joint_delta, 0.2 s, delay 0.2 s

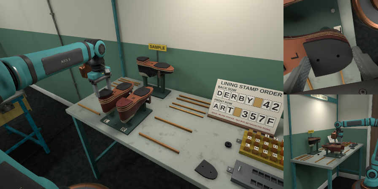R joints 3 -17 112 0 85 -77, 481 -20 194, 0 -1 -100, -97 26 0, 72. Camera -123 -499 611, 78 34 -52, 36 -93 -7

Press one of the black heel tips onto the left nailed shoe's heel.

R500500505500494500487
